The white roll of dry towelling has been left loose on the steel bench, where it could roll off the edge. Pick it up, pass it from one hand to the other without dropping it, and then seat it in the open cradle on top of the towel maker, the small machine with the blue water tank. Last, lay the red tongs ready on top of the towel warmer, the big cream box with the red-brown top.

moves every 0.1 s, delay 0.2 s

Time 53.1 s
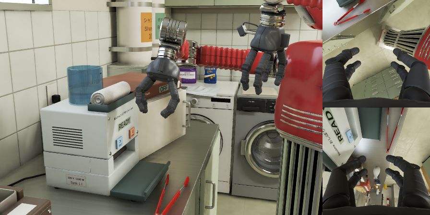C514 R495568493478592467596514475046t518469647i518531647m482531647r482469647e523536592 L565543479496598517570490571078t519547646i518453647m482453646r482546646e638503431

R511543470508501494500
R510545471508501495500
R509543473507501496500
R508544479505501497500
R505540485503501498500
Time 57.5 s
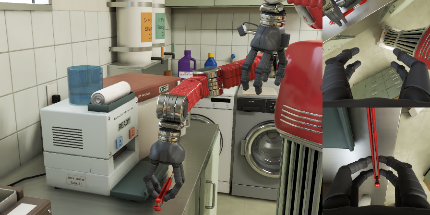C514 R501616470490599487596507474008t518486644i518511644m482513644r482488644e540555553 L565543479496598517570490571078t519547646i518453647m482453646r482546646e638503431

R501486500
R501493501
hold
hold
hold
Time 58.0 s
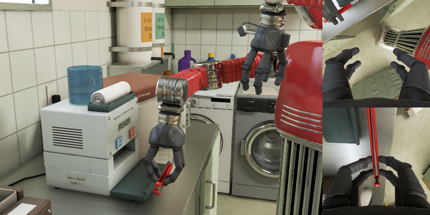C514 R501606470490599487596506474008t518487644i518511643m482512644r482488644e539549553 L565543479496598517570490571078t519547646i518453647m482453646r482546646e638503431

R500492508
R500484517499500500500
R499474529498500500500
R499468537498499500500
R499462541498499500500
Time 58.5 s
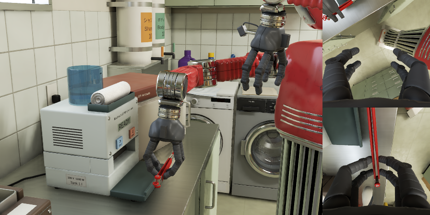C514 R501602474489598485596506474008t518487644i518511643m482512644r482488644e536549558 L565543478496598517570490571078t519547646i518453647m482453646r482546646e638503431

R499460542499499500500e483483546
R498459542e487479540
R498459541
R499458541502500499500
R498455539503500499500
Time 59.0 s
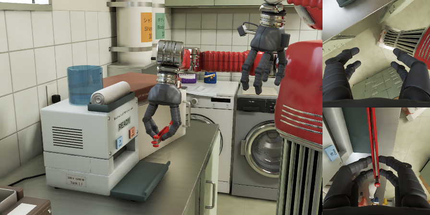C514 R499582496489598482597507475008t518487644i518511643m482512644r482488644e524541583 L565543479496598517570490571078t519547646i518453647m482453646r482546646e638503431

R499455539505500499500
R499454538506500500500
R498455536507500500500e504470515
R497455535508501499500e508460514
R497455536508501499500e512453514
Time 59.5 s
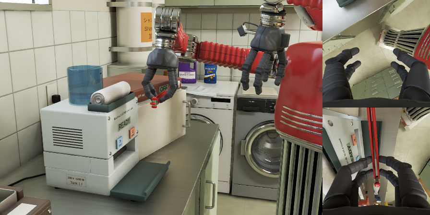C514 R498559518489599489596508475008t518487644i518511643m482512644r482488644e523531598 L565543479496598517570490571078t519547646i518453647m482453646r482546646e638504431

R496459539508501499500e515456517
R492464543507501500500e516462522
R488471547505500501500e515469527
R485480551503499502500e512481534
R483489552501498502500e507496538
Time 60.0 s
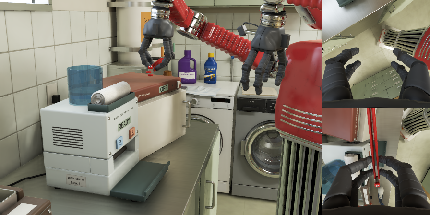C514 R494538539489599502596511475008t518487644i518511643m482512644r482488644e529509608 L565543478496598517570490571078t519547646i518453647m482453646r482546646e638503431

R481498553499497502500e504507542
R479505553497497502500e504514544
R479510551496497502500e505518543
R479513549496496503500i500479489e506520540
R480515546495496503500e507521538
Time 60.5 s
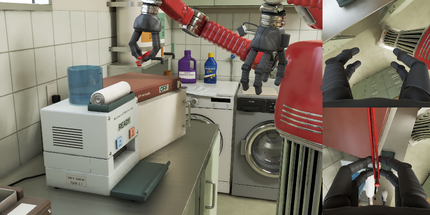C514 R483537568486599499597514479008t518487644i518511643m482512644r482488644e533507630 L565543479496598517570490571078t519547646i518453647m482453646r482546646e638503431

R482516541495497502500
R486512531496498502500
R491508520498499502500
R496503509
R499500503
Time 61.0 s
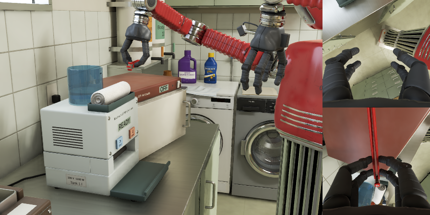C514 R473545589482598489597516483008t518487644i518511643m482512644r482488644e536518648 L565543479496598517570490571078t519547646i518453647m482453646r482546646e638503431

hold
hold
R500504502500499497500
R498510503501499494500
R496515505501500493500
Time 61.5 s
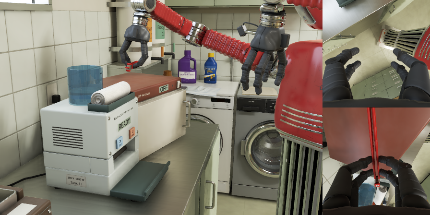C514 R472546590482598489597516483008t518487644i518511643m482512644r482488644e537519650 L565543479496598517570490571078t519547646i518453647m482453646r482546646e638503431

R496517505501500492500
R498518504501500493500
R499517503501500496500
R500515501e500504502
R501512501e501502503
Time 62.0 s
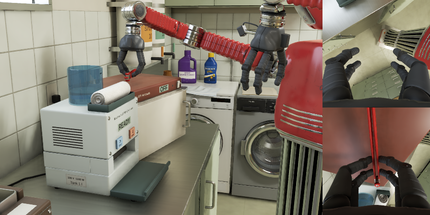C514 R470556592495599490599503484008t518487644i518511643m482512644r482488644e534522647 L565543479496598517570490571078t519547646i518453647m482453646r482546646e638503431

hold
R501500501
hold
hold
Rt500508496i500489496m500483493r500516493
R501498500t500501500i500499500m500499500r500501500
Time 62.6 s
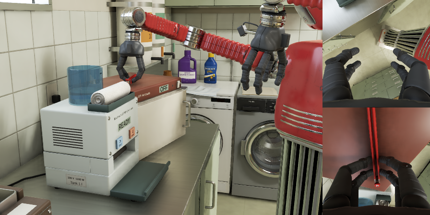C514 R470561592495599490599503484008t518487644i518511643m482512644r482488644e534523648 L565543479496598517570490571078t519547646i518453647m482453646r482546646e638503431

Rt500499500i500501500m500501500r500499500
hold
Rt500501499i500500499m500499499r500501499
R501499501m500499499r500501499
Rt500499498i500502499m500502499r500497499
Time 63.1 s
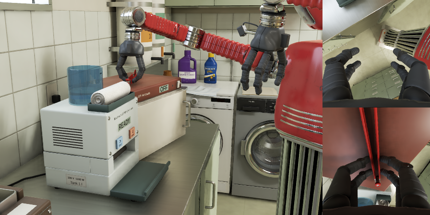C514 R470560592495599490599503484017t518482645i518515645m482516645r482485645e534523648 L565543479496598517570490571078t519547646i518453647m482453646r482546646e638503431

Rt500493500i500509500m500509500r500489501
Rt500490501i500511501m500513501r500486501
R501497500t500490501i500511501
R501490500t500495501i500505501m500505501r500496501
R501482501t500500501i500501501m500501501
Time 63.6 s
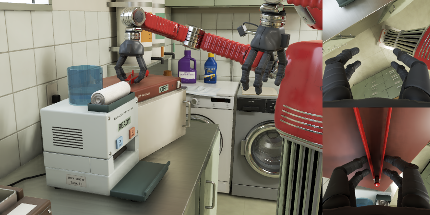C514 R470560592495599491599503484038t518472646i518527646m482527645r482473646e534523648 L565543479496598517570490571078t519547646i518453647m482453646r482546646e638503431

R503474501499500502500m500499501
R507470501499500505500t500502500
R517469503499500513500i500499500
R526470504497500520500
R529472505496500522500
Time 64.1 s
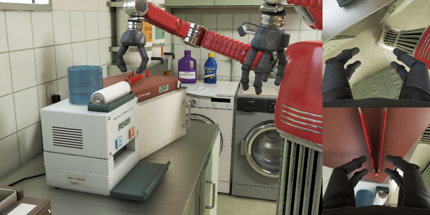C514 R471549593489599489598509484043t518471647i518529647m482529647r482471646e535520648 L565543478496598517570490571078t519547646i518453647m482453646r482546646e638503431

R528475504497500521500
R521481502498500516500e517505522
R514487501499500511500
R508492501499500506500
hold
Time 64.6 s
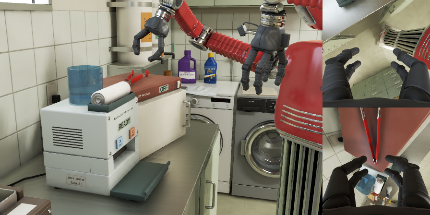C514 R484536594455588485589543482042t518471646i518529647m482529647r482471646e546524665 L565543479496598517570490571078t519547646i518453647m482453646r482546646e638503431

hold
hold
hold
hold
hold
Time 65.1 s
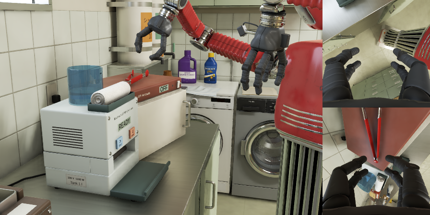C514 R485535594452586484587545482042t518471646i518529647m482529647r482471646e547525666 L565543479496598517570490571078t519547646i518453647m482453646r482546646e638503431

hold
hold
hold
hold
hold
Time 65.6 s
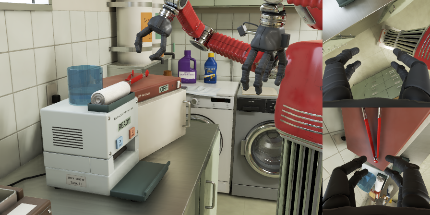C514 R485535594452586484587545482042t518471646i518529647m482529647r482471646e547524666 L565543479496598517570490571078t519547646i518453647m482453646r482546646e638503431

hold
hold
hold
hold
hold
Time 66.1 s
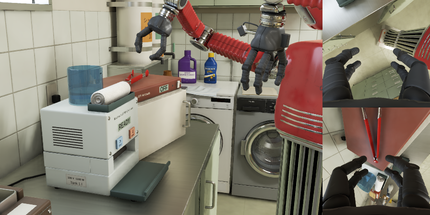C514 R485535594452586484587545482042t518471646i518529647m482529647r482471646e547524666 L565543479496598517570490571078t519547646i518453647m482453646r482546646e638503431

done
